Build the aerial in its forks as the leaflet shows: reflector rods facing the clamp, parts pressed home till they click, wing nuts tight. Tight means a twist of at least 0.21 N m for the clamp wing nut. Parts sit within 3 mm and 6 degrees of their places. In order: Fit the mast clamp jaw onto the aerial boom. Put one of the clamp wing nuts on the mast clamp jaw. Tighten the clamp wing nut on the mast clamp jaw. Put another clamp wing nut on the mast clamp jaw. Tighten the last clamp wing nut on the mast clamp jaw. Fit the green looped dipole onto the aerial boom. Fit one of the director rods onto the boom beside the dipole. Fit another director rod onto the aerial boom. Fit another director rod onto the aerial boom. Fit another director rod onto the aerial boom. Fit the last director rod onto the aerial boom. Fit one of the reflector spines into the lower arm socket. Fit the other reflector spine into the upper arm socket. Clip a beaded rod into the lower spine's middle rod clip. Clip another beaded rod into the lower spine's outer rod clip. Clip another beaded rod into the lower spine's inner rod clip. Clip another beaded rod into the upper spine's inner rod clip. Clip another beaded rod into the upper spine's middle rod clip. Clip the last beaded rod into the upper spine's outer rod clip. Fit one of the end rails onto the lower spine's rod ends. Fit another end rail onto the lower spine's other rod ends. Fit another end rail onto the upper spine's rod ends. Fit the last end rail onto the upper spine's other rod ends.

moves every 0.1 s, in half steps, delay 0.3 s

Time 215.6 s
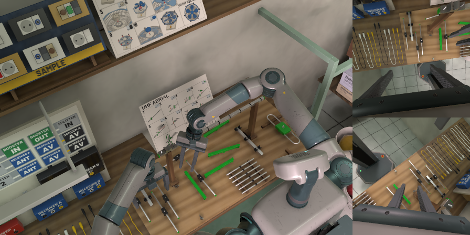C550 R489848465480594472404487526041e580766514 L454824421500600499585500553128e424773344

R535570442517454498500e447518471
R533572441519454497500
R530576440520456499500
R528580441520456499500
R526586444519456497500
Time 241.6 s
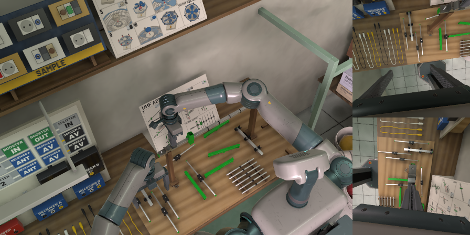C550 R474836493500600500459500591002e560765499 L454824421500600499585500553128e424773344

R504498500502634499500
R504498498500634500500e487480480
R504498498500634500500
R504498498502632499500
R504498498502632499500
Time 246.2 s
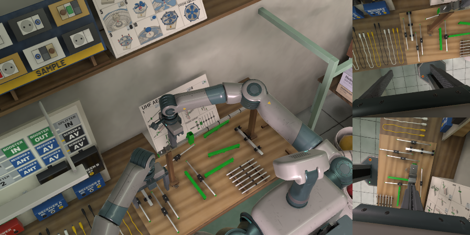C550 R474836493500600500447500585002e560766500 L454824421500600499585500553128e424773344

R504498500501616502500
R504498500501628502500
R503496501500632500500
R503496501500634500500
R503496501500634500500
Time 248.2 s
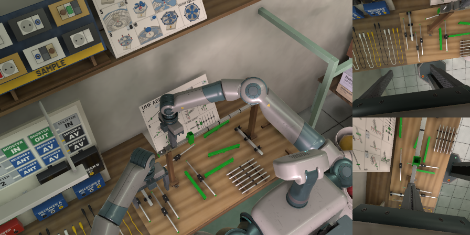C550 R474836493500600499554499416014e558749489 L454824421500600499585500553128e424773344

R504498500500376500500
R505498502500364500500
R503498501500360500500
R502498499500358500500
R502498499500358500500e498530514
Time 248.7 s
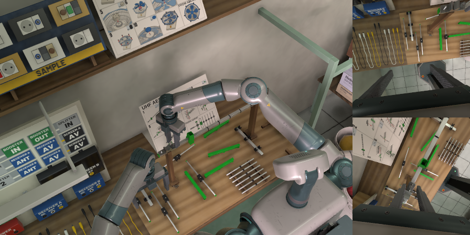C550 R474835493501600500583499444037e558751491 L454824421500600500585500553128e424773344

R504498498500360500500
R504498498498360501500
R504498498498360501500
R504498500498358501500
R504498500500358500500
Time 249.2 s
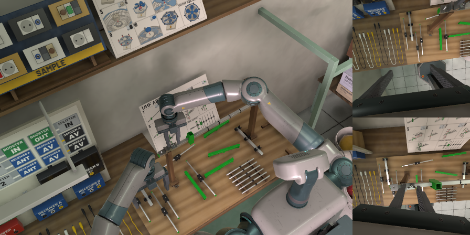C550 R474835493501600501586499552037e559758496 L454824421500600500585500553128e424773344

R504498500500358500500
R504500498500364500500e494524505
R504502498500390500500
R502504499500420500500
R504504498500446500500
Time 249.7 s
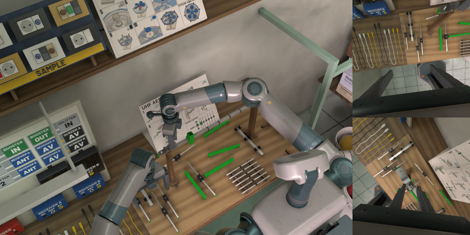C550 R474835493500600500498500600037e560764499 L454824421500600500585500553128e424773344

R504502498500464500500
R504498498500478500500
hold
hold
R504498498500500500463
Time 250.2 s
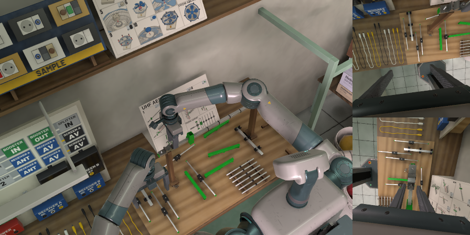C550 R474836493500600500449500586037e560766500 L454824421500600499585500553128e424773344

hold
hold
hold
R503498501500508500500
R503498501500544500500
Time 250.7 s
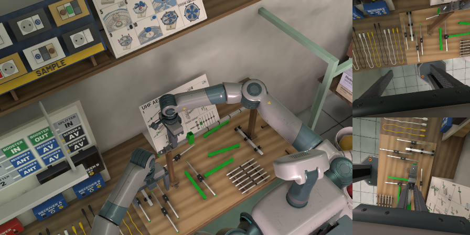C550 R474836493500600500447500585002e560766500 L454824421500600499585500553128e424773344

R503498501501586502500
R504498500501616502500
R504498500501628502500
R504498500501632502500
R504498498500634500500e491478482
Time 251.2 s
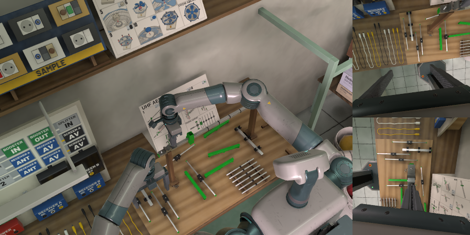C550 R474836493500600500466500594002e560765499 L454824421500600499585500553128e424773344

R504498498502634499500
R504498498502634499500
R504498498502634499500
R504498500502632499500
R504498500502632499500
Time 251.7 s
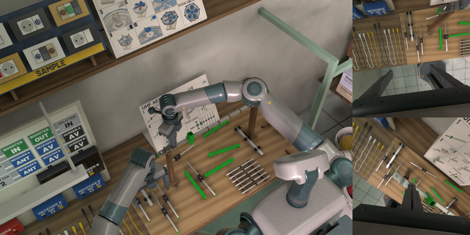C550 R474836493500600500558500582002e560760497 L454824421500600499585500553128e424773344

R504498500502632499500
R504498498502634499500
R502498499502634499500
R502498499502634499500e487476471
R503498501502626499500
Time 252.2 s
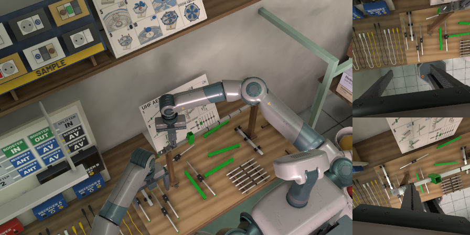C550 R474836493501600500599499488002e558754493 L454824421500600499585500553128e424773344

R504498500502590499500
hold
R504498500502516499500
hold
hold
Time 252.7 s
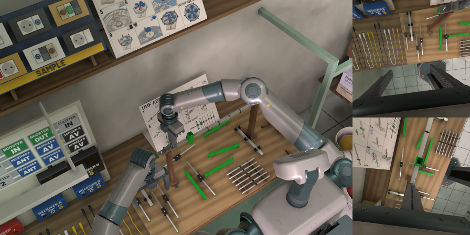C550 R474836493501600499559499419002e558750489 L454824421500600499585500553128e424773344

hold
R504494500502500499535
R504492500502492499500
R504490500502454499500
R504494498500410500500
R504496498500376500500
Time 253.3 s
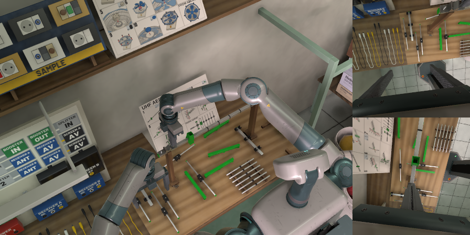C550 R474836493501600499553499415014e558749489 L454824421500600499585500553128e424773344

R504498500500364500500
R504500500500360500500
R502498499500358500500
R502498499500358500500
R502498499500360500500
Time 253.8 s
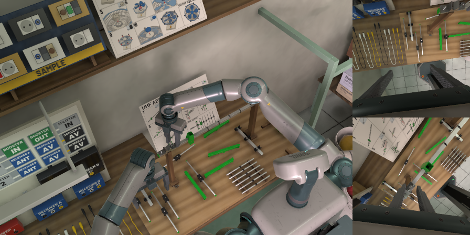C550 R474835493501600500596499471037e559754493 L454824421500600500585500553128e424773344

R504500500500360500500
R504498500500360500500
R504498498498358501500
R504498498498358501500e496526509
R504498498498358501500
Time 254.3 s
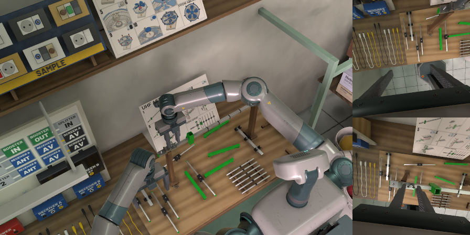C550 R474835493501600501580499560037e559759496 L454824421500600500585500553128e424773344

R504498498500364500500
R504500498500390500500
R504506498500420500500
R504506498500446500500
R504502498500464500500
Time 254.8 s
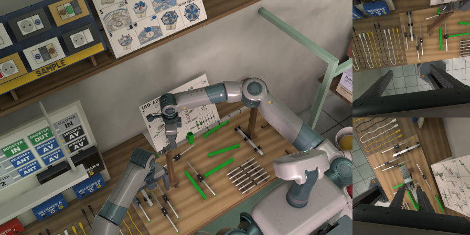C550 R474835493500600500479500598037e560764499 L454824421500600499585500553128e424773344

R504498498500478500500
hold
hold
R503498501500500500463
hold
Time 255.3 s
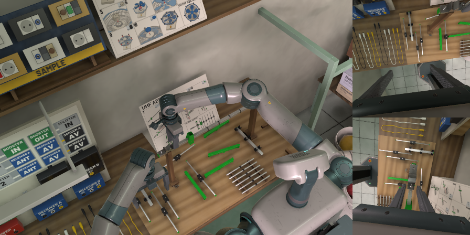C550 R474836493500600500447500585037e560766500 L454824421500600499585500553128e424773344

hold
hold
R504498498500508500500
R504498498501544502500
R504498498501586502500
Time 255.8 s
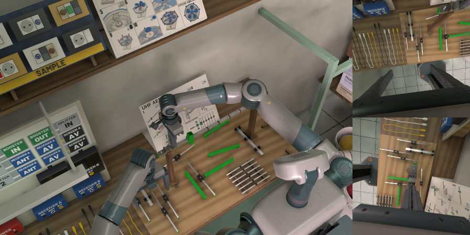C550 R474836493500600500447500585002e560766500 L454824421500600500585500553128e424773344

R502498499501616502500
R503498501500628500500
R503498501500632500500e494478483
R503498501503634501500
R503498501503634501500
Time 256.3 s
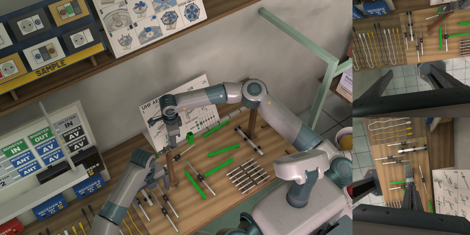C550 R474836493500600500493500600002e560764499 L454824421500600499585500553128e424773344

R503498501503634501500
R503498501502634499500
R503498501502634499500
R504498500502632499500
R504498500503632501500
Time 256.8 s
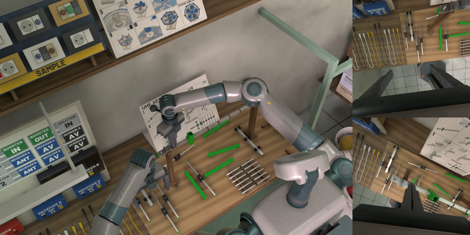C550 R474836493500600500573499569002e559759496 L454824421500600500585500553128e424773344

R504498500503632501500
R504498500502634499500
R504498500502634499500
R504498500502626499500e486478471
R504498500502590499500
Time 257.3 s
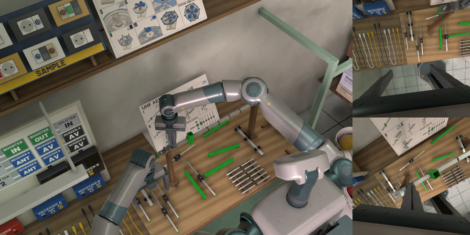C550 R474836493501600500598499478002e559755493 L454824421500600499585500553128e424773344

R504496500502548499535
R504494500
R504490500502496499500
R504492500500454500500
R504494498500408500500
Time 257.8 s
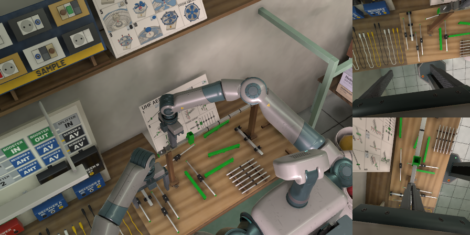C550 R474836493501600500554499416020e558750489 L454824421500600499585500553128e424773344

R504498500500376500500
R504498500500362500500
R503498501500360500500
R502498499500360500500
R502498499500360500500
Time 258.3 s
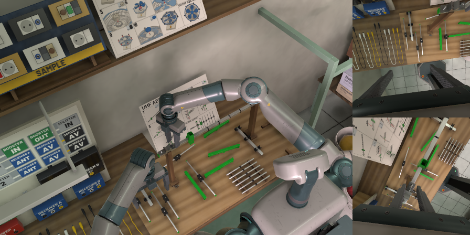C550 R474835493501600500588499453037e558753492 L454824421500600500585500553128e424773344

R504498498500358500500
R504498500500358500500
R504498500498358501500
R504500500498360501500e498524510
R504498498500360500500
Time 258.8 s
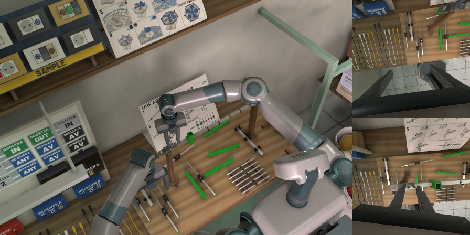C550 R474835493501600501590499543037e559758496 L454824421500600500585500553128e424773344

R503498496500360500500
R503498496500364500500
R504502498500388500500
R503504501500418500500
R504504500500446500500
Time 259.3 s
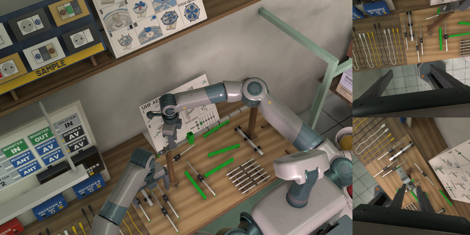C550 R474835493500600501499499600037e560763499 L454824421500600500585500553128e424773344

R504502500500464500500
R504500498500480500500
hold
hold
R504498498500500500463
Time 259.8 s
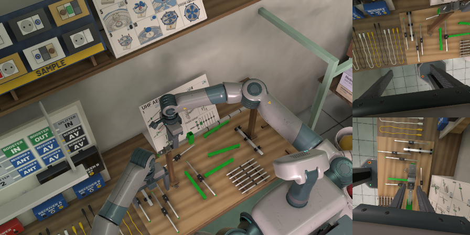C550 R474836493500600500449499586037e560766500 L454824421500600499585500553128e424773344

hold
hold
hold
R503496501500506500500
R503496501500542500500
